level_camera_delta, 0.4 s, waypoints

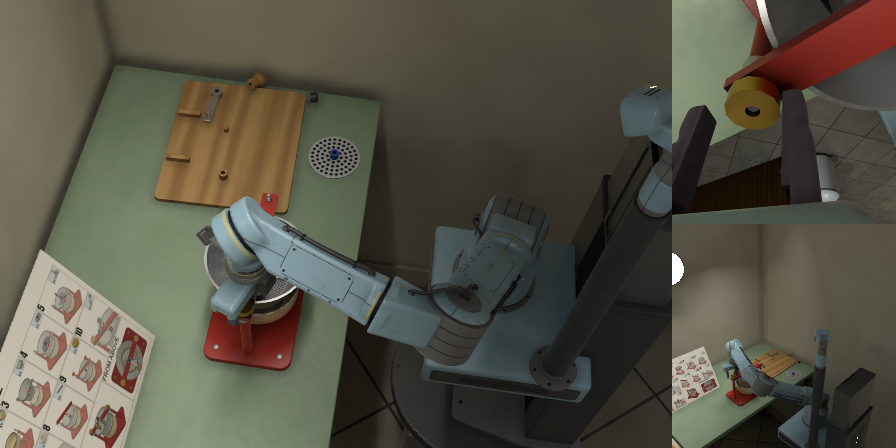R -84 1273 692, 0 100 0, 48 0 88, 45. Base. Camera 1473, 4 84 55, 100 -4 0

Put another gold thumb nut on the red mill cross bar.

R490464553501472511502 B500500500
